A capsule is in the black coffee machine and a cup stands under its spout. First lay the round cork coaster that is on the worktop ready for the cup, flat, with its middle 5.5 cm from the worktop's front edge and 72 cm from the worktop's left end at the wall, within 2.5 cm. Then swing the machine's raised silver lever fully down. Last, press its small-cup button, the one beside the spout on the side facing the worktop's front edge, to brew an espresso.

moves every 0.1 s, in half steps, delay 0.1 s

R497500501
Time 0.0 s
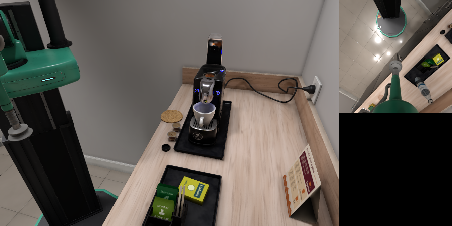C533 R424568341500600501588500547040e385459397

R504504513500496500500
R515512532500488500500
R531520554500482500500
R542526572501476498500
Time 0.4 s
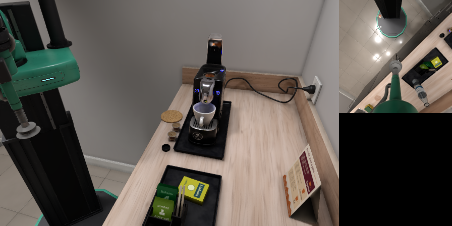C533 R427570346499600501585500552040e385459398

R546530583501470498500
R547532584501470498500
R547532584501470498500
R549532585501470498500
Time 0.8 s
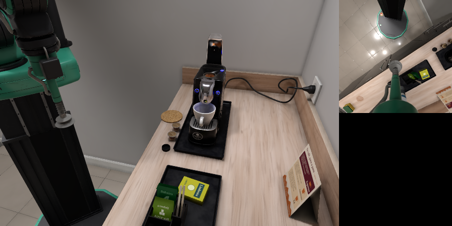C533 R437577364499600501572500570040e388459403

R547532584501472498500
R547532584501472498500
R547530584501470498500
R547530584503470499500
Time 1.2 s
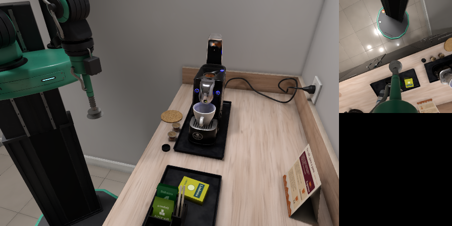C533 R450585385499600499552501585040e396461408

R549532585503470499500
R550532583502470496500
R547532584502470496500
R547532584501470498500
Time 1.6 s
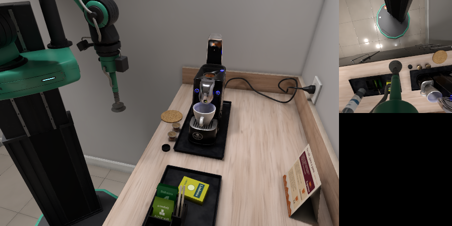C533 R461592404499600499531501595040e407465413

R547532584503470499500
R549530585503472499500
R547530584501472498500
R547532584501470498500
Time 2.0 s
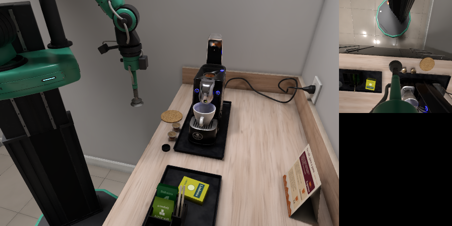C533 R472599423499600499509501600040e417472421

R546532581504468497500
R548532582504466497500
R546532579501466498500
R541534574501466498500
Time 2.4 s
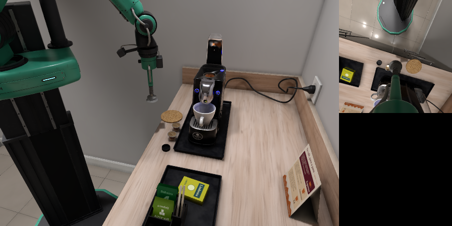C533 R482606439499600500487500599040e425479427

R540538572501472498500
R542542572501482498500
R539550569501492498500
R536562563
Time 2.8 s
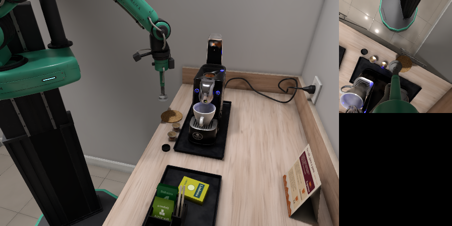C533 R491615455499600499469501595040e433491437

R529564550
R521552535
R509532518
R502510505
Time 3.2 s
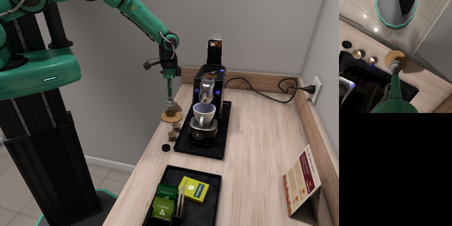C533 R497628465499600499469501595040e439508444

hold
hold
hold
hold
hold
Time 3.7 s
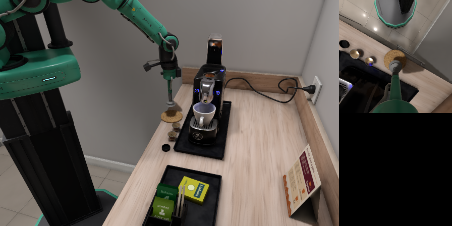C533 R497628466500600499469500595040e439508444

R497498496
hold
R499498497
R499498497
hold
R499502497
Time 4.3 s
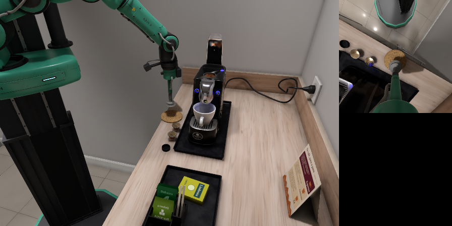C533 R497628465500600500469500595040e439508444

R499518497
R499536497
R499552497
R497560496501500498460
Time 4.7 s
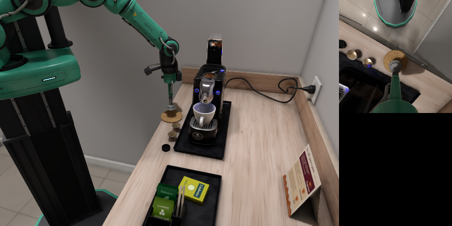C533 R497634465500600499469500595040e440511444

R497546496
R499524497
R499512497
R498508499
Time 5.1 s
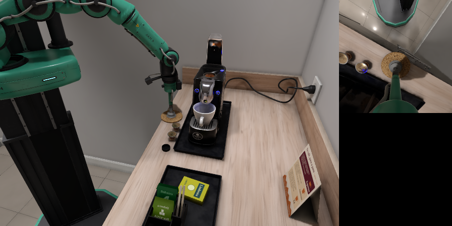C533 R498643465500600500469500595000e442519445

hold
hold
R503502499
hold
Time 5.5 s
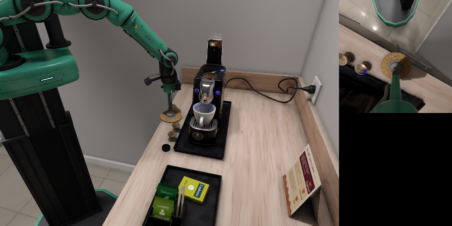C533 R497643465500600500469500595000e442521445

R503498499
R501482498
R499460493
R496438476
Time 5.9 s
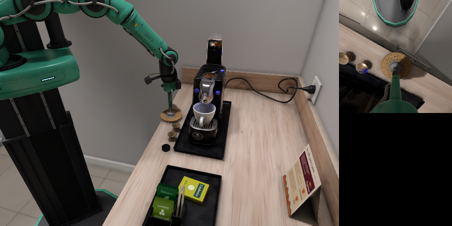C533 R497641465501600500469500595000e442519445

R488432453
R481452426
R476482405
R475498398
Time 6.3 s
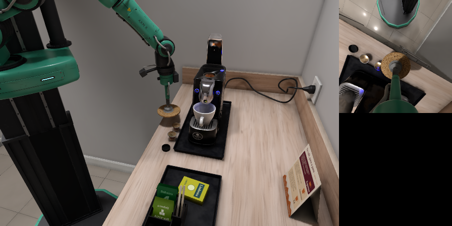C533 R494629453501600500469500595000e439505439

R477500399499500502500
R475500398
R473500397
R474500395
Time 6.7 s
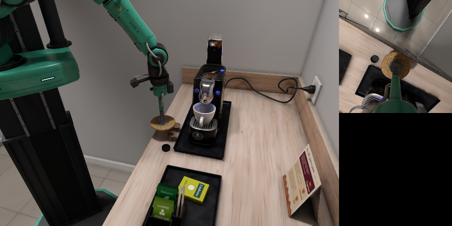C533 R488629431501600501469500595000e438499427

R473500397
R475500398
R474500395
R474502395
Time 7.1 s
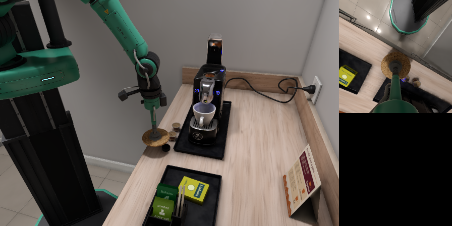C533 R482629405501600501469499595000e436495410

R475504398
R474514400497500501500
R477524408
R482530428
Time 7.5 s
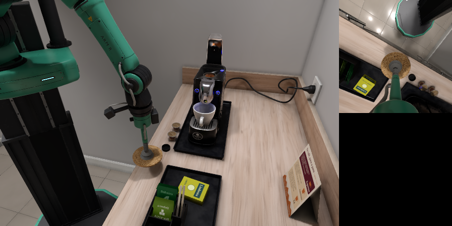C533 R476631386500600501469500595000e434496400

R489530454
R496520478
hold
hold
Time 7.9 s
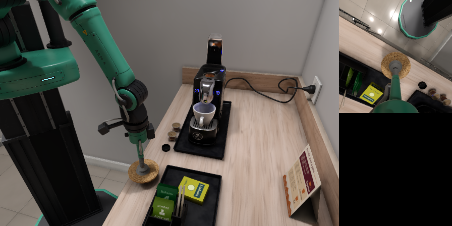C533 R474636378500600500469500595000e434501394

hold
hold
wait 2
R501502498
hold
